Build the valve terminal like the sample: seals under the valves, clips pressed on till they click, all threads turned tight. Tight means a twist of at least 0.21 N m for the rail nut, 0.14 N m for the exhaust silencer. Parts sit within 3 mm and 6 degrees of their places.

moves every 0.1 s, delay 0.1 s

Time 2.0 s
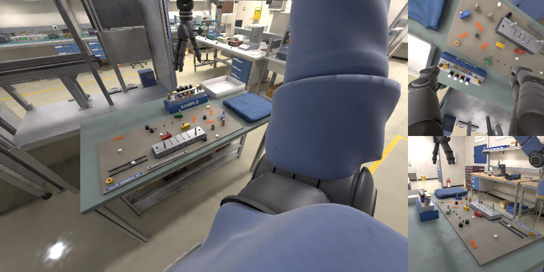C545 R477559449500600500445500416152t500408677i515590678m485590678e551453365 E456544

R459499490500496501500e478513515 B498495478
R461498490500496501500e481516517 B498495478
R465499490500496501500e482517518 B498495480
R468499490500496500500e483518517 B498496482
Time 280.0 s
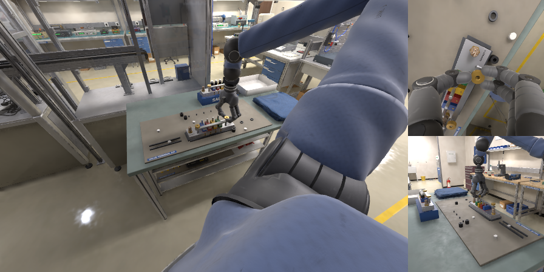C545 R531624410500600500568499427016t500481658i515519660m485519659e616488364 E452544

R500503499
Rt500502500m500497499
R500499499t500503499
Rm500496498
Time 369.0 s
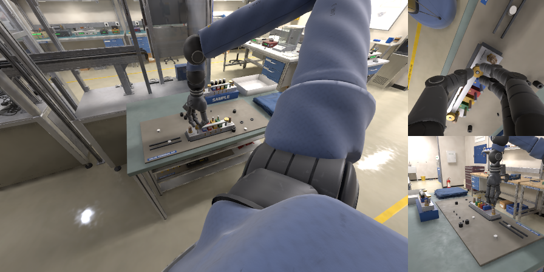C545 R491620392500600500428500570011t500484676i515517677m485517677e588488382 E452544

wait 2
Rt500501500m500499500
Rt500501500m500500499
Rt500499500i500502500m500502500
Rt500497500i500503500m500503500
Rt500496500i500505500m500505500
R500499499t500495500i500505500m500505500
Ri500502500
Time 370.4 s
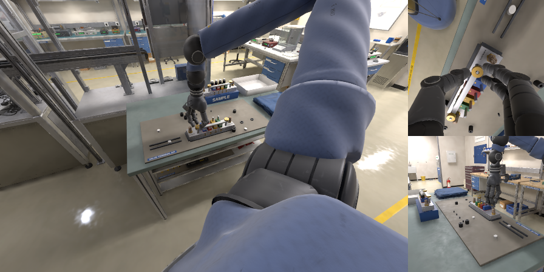C545 R491620392500600500428500570025t500476676i515523678m485523678e589488382 E452544

R500496499500496500500t500499500
R500496499500490500500
R500497499500479500500
R501498499500465500500
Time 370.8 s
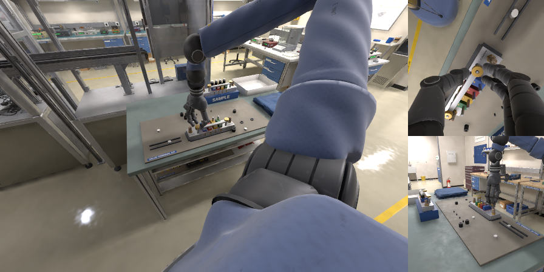C545 R491619392500600500422500562026t500475677i515523678m485523678e589487381 E452544

R501498500500456500500
R500498500500453500500
R500498500500452500500
R500499500500451500500
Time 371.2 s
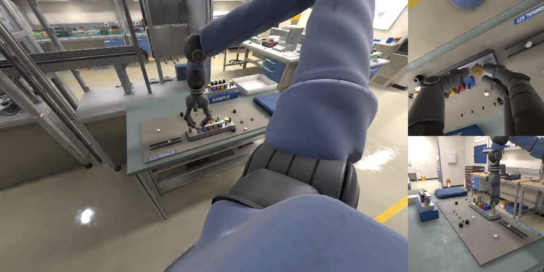C545 R491619392500600500400500503026t500475677i515523678m485524678e588485380 E452544

R500498501500451500500
R499498501500451500500
R499498500500451501500
R499499499500451501500
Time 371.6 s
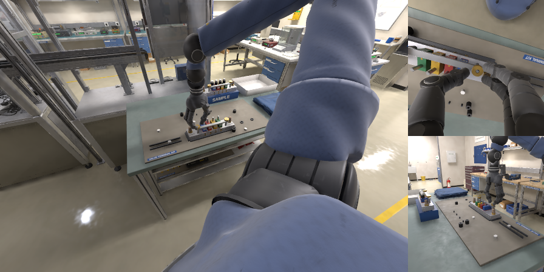C545 R491619393500600499423500436026t500475677i515523678m485524678e586482379 E452544

R499499499501451500500
R499499499501451500500
R499498499500451500500
R499498499500451500500
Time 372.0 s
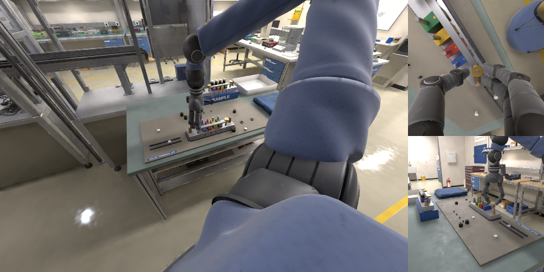C545 R490619393500600500484500401026t500475677i515523678m485524678e584479378 E452544

R498498499500451500500
R498499498500451500500
R498498498500452500500
R499498498500452501500
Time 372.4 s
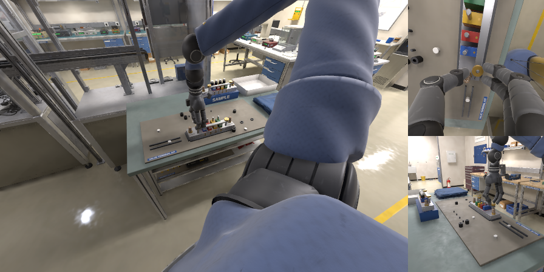C545 R490619393501600500553499415026t500475677i515523678m485524678e581475377 E452544

R499498498500451501500
R500499497500451500500
R499499497500451500500
R499498497500452500500
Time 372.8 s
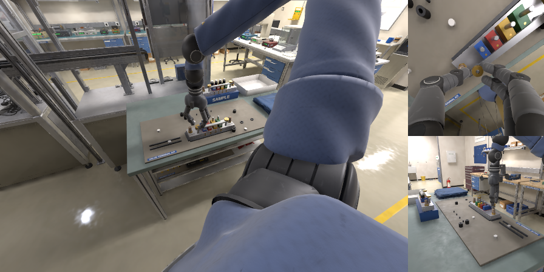C545 R489619393500600500596500472026t500475676i515523678m485524678e578472376 E452544

R500498497500451500500
R500498497500451501500
R500498497500451501500
R501499497500452500500e495493496
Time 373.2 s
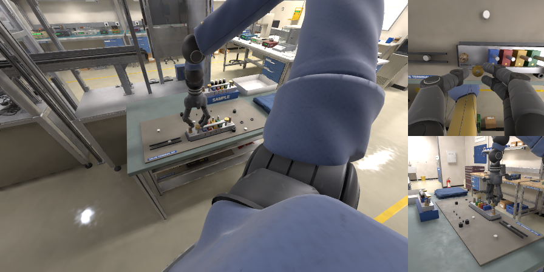C545 R489619392500600500591500542026t500475676i515523678m485524678e577469374 E452544

R501499497500453500500
R501499498500460500500
R501500498500472500500
R501501498500484500500
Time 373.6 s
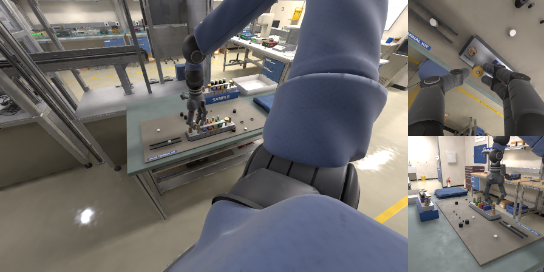C545 R489619392500600500549500587026t500475676i515523678m485524678e574465372 E452544

R500501499
R500501499
hold
hold
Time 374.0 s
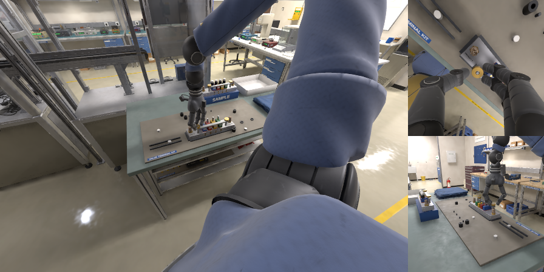C545 R490620392500600500541500591026t500475676i515523678m485524678e573465372 E452544

hold
Rt500505500i500496500m500496500
R500498499
Rt500505500i500495500m500495500
R500498498t500501500i500500499m500499500
R500498498t500503498i500498499m500497499
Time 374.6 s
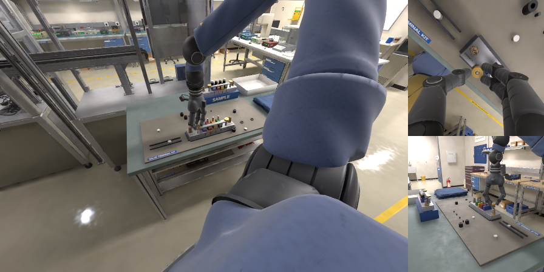C545 R490620392500600500541500591018t500480676i515519678m485521678e573465372 E452544

Rt500507497i500495498m500494498
hold
Rt500503499i500497499
R500499499500503500500t500500501i500499501m500498500
R499499499500510500500
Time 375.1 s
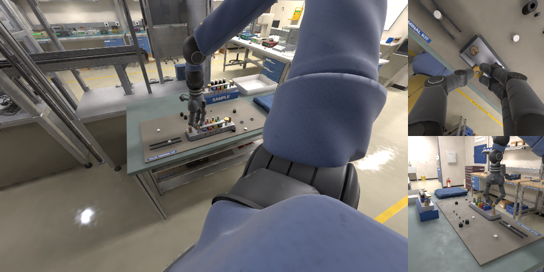C545 R490619392500600500541500591010t500485674i515516676m485518677e573465372 E452544

R499499499500521500500
R499499499500535500500t500501500i500499500m500497499
R499500499500544500500t500502500m500496499
R499499500501548500500
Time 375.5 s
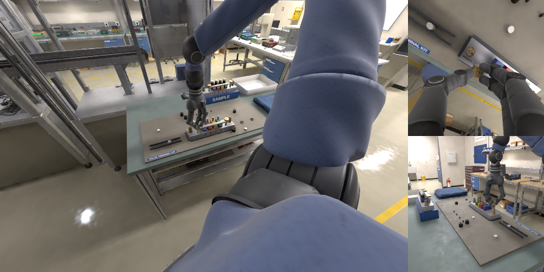C545 R489619392500600500566500575010t500484675i515516677m485518678e575467373 E452544

R499499500501549500500i500499500
R499500500500550500500t500501500m500498500
R500500500500550500500t500499500e505509506
R500500500500550500500i500500501m500499500
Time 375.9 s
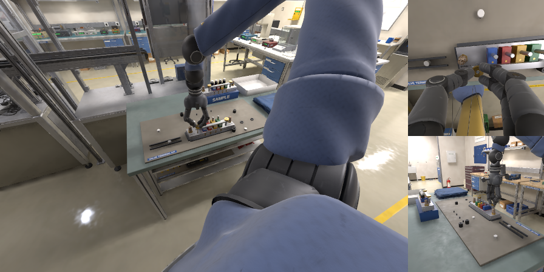C545 R489619392500600500599500514009t500485675i515516677m485517677e577470375 E452544

R500500500500549500500i500501500
R500500500500549500500t500499501
R501500500501549500500i500501500
R501500499501550500500t500499501m500499500
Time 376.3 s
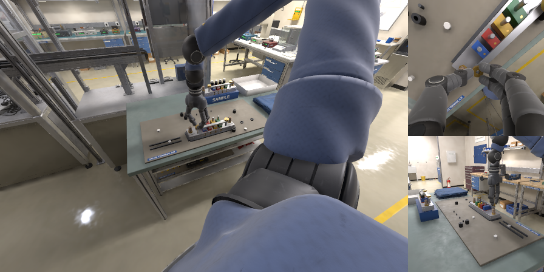C545 R489619393500600499584500445010t500484675i515516677m485517678e579473377 E452544

R501500499500550500500m500499500
R501500499500549500500
R501500499500549500500
R501500498501550500500
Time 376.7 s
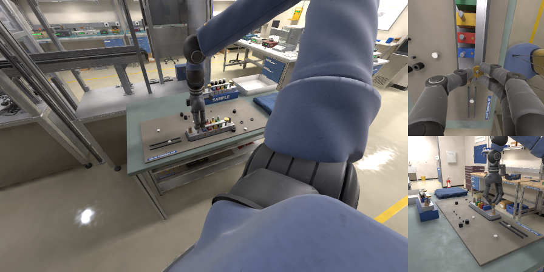C545 R490619393500600499527500404011t500483676i515516677m485518678e582477378 E452544

R500500498501550500500
R500500498500550500500
R501500498500550500500
R501499498500549500500
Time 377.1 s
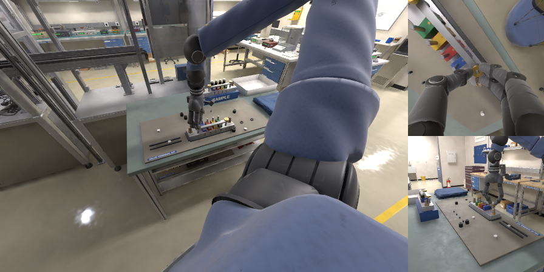C545 R490619393500600500457500410011t500483677i515516677m485517678e585481379 E452544

R501499497500549500500
R500499497500550500500
R500500498500550500500
R500500498500549499500
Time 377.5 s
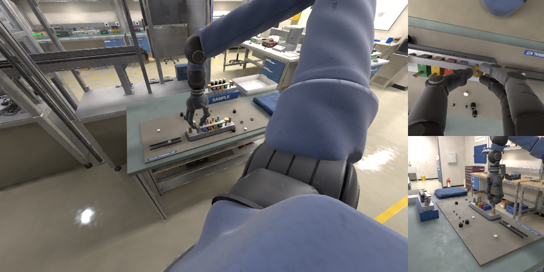C545 R491619393500600500408500461012t500482677i515516677m485518678e587484380 E452544

R500499497500549499500
R499499497500549500500
R499499497500548500500
R500500498500540500500
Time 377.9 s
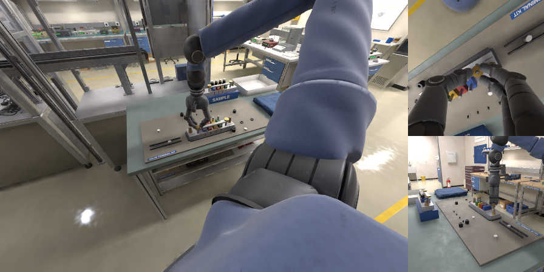C545 R491619392500600500405500531012t500482677i515516677m485518678e588487382 E452544

R499500498501528500500m500499500
R499499498501516500500
R500499498500507500500
hold
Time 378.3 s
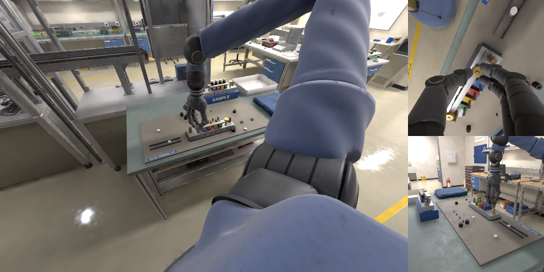C545 R490620392500600500426500568012t500482677i515516677m485518678e589488382 E452544

hold
Rt500500499m500499500
Rt500501500m500499500
Rt500498500i500502500m500502500
Rt500497500i500503500m500503500
Rt500495500i500505500m500505500
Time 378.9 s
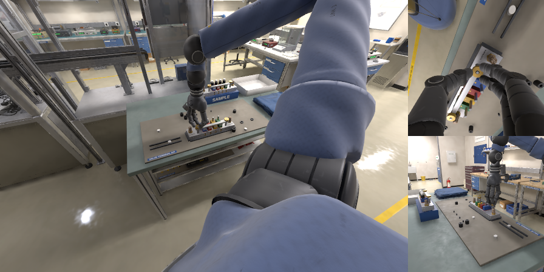C545 R491620392500600500429500570014t500481677i515517677m485519678e589488382 E452544

Rt500494500i500507500m500506500
Rt500495500m500503499
Rm500501500
Ri500501501
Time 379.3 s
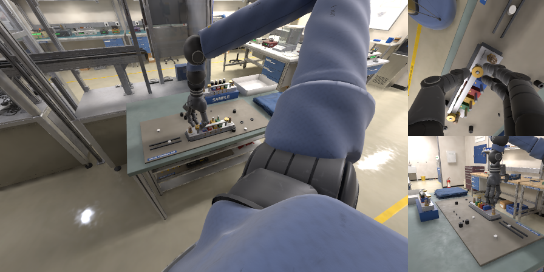C545 R491620392500600500429500570027t500475677i515524677m485524678e589488382 E452544

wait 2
R500498499
R499497498
R499496498
R500496498500496500500
R500496498500490500500
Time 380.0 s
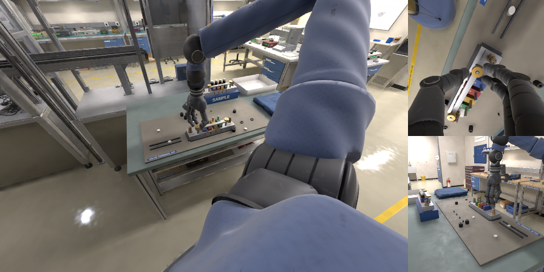C545 R490619391500600500428500570027t500474676i515524678m485524678e589488382 E452544

R500497499500480500500
R501498500500467500500
R501498500500457500500
R501498500500453500500
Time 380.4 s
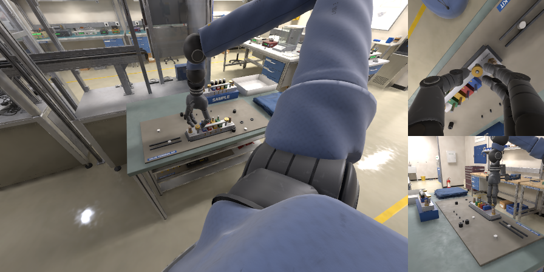C545 R491619392500600500408500539027t500474676i515524678m485524678e589487381 E452544

R501498500500452500500
R500498500500452500500
R500498500501453500500
R500499500501453500500
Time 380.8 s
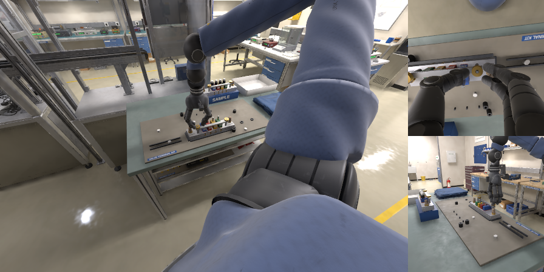C545 R491618392500600499405500470027t500474676i515524678m485524678e587484380 E452544

R500499500500452500500
R499498500500452500500
R499498500500452500500
R499498500500452500500
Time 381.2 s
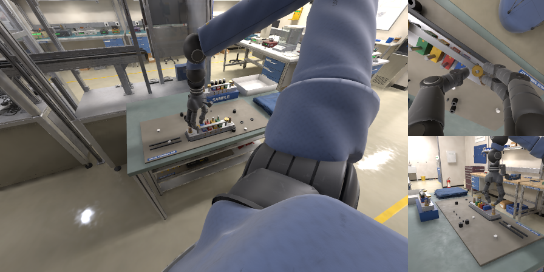C545 R491619393500600500439500420027t500474676i515524678m485524678e585481379 E452544

R499499500500451500500
R498499500500450500500
R498498499500452500500
R498499498500457501500
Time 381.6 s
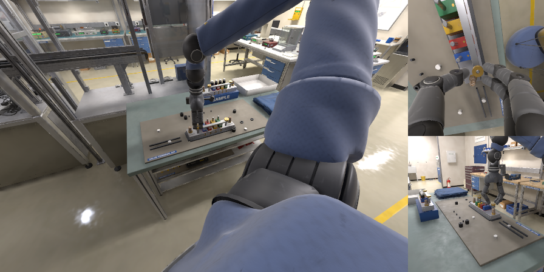C545 R490619393501600500516500401027t500474676i515524678m485524678e583478378 E452544

R499502498500468501500
R500505499500480500500
R500506499500491500500
R500505499500497500500
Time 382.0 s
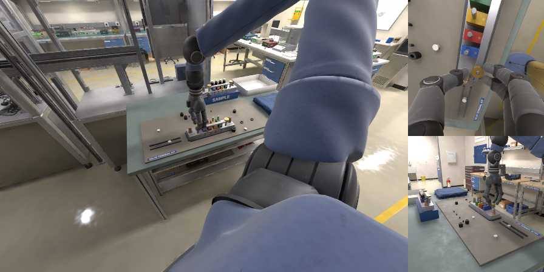C545 R490620393500600500554500416027t500474676i515524678m485524678e581476378 E452544

hold
R500500498
hold
hold
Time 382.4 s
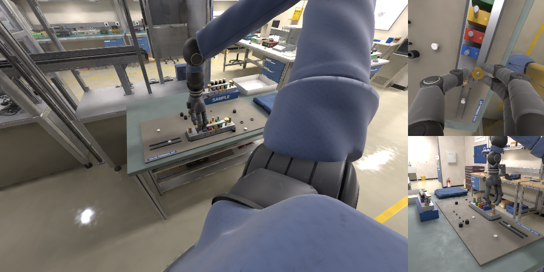C545 R490622393500600500555500417027t500474676i515524678m485524678e581477379 E452544

Rt500505500i500494500m500494500
hold
Rt500505500i500494499m500498499
Rt500505500i500500499m500500499
Rt500506498i500494498m500493498
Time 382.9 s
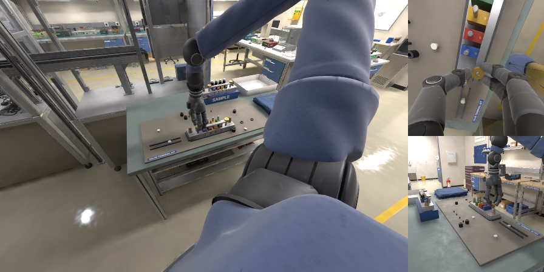C545 R490622393500600500555499416020t500479677i515520679m485522679e581477379 E452544

Rt500515494i500486495m500484495
Rt500520491i500480493m500479493
Rt500519491i500482493
Rt500521490i500482493m500479492
R500498499501503500500t500523488i500481492m500478491
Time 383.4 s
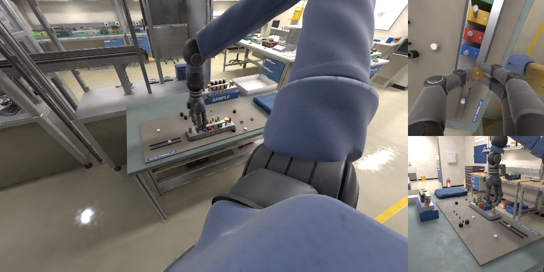C545 R490622393500600499555499416015t500481676i515518678m485520678e580477379 E452544

R500498499501508500500t500523489
R500498499500514500500t500524488m500477491
R500498499500519500500i500481492
R500498499500523500500
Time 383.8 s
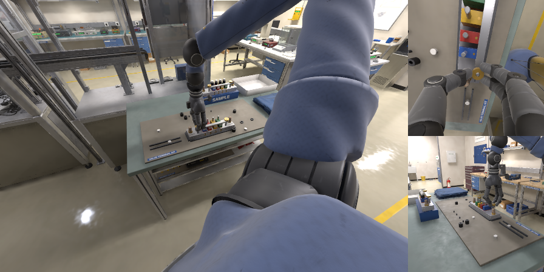C545 R490622393501600499542499409014t500482676i515517677m485520678e581478379 E452544

R500498499501525500500m500476490
R500498498501526500500
R500498498501526500500
R500498499500525501500
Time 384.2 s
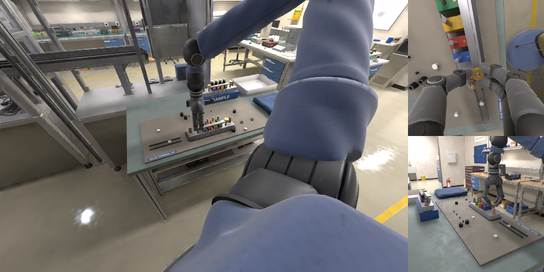C545 R490622393501600500508500400014t500482676i515516677m485520678e582479380 E452544

R500498499500522501500i500484493
R500498499500516500500
R498498499501510500500
Ri500487495m500474490
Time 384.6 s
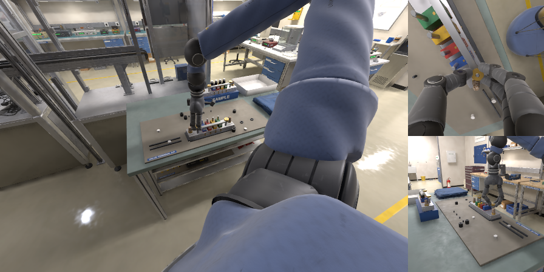C545 R491622393500600499480499402013t500482675i515514676m485521678e584481380 E452544

hold
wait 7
Rt500512495i500494498m500487496
Rt500501500i500499500m500499500
Rt500499500i500501500m500501500
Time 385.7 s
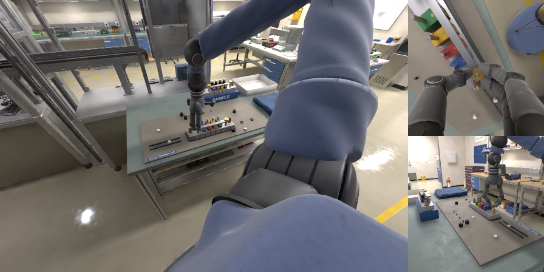C545 R491622393500600500479500402014t500482675i515514677m485522679e584481380 E452544

R498498500t500498500i500502500m500502500
Rt500497499i500503499m500503499
Rm500503500
Rt500498500i500502500m500502500
R499498499i500500499m500499500
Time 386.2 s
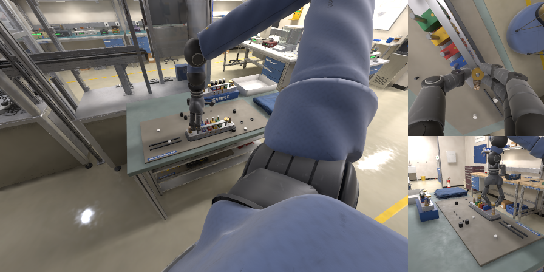C545 R491622393500600500478500402021t500478675i515519677m485525678e584481380 E452544

Rm500499500
hold
Ri500498499
hold
R500496499i500497500
R500492499
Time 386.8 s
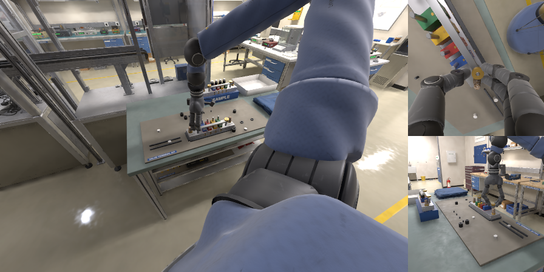C545 R491622393500600500478500402023t500477676i515521677m485525678e584481380 E452544

R500490499500497500500
R499491499500492500500i500496499
R499494499500482499500
R499497499500470499500t500499500i500503500
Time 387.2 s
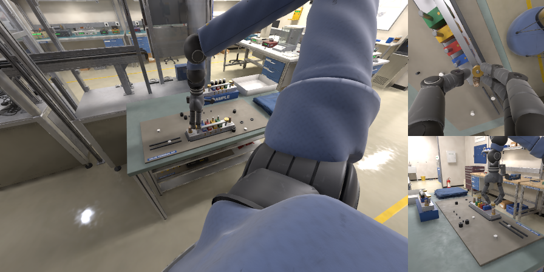C545 R490619393500600500486500401022t500477676i515518677m485525678e585480379 E452544

R499498499500462500500t500498501i500505501m500499500e495493497
R499499498500459501500i500506501
R499500498500465500500
R499503498500476500500
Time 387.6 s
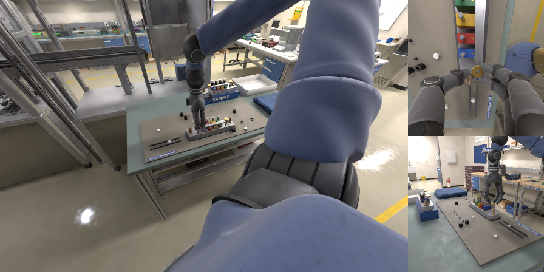C545 R490619393500600500540500408025t500475676i515522677m485524678e582476377 E452544

R499505499500487500500t500499500
R500506499
R500505499
hold
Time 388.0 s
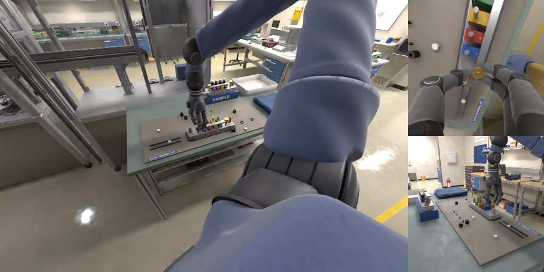C545 R490621394500600500555499416027t500475676i515523678m485524679e580476378 E452544

R500499498
Rm500500499
hold
R500499499500499500500t500505500i500496500m500494499
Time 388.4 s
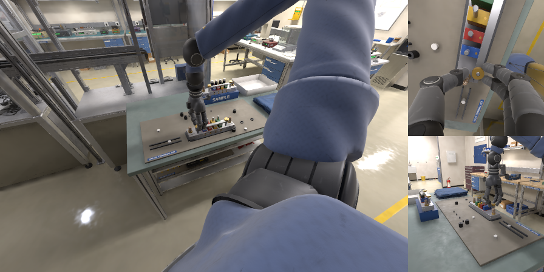C545 R490622393500600500554500416027t500475676i515523678m485524678e580476378 E452544

Rm500493500
Rm500501500
R500498499t500505500i500501500m500502500
hold
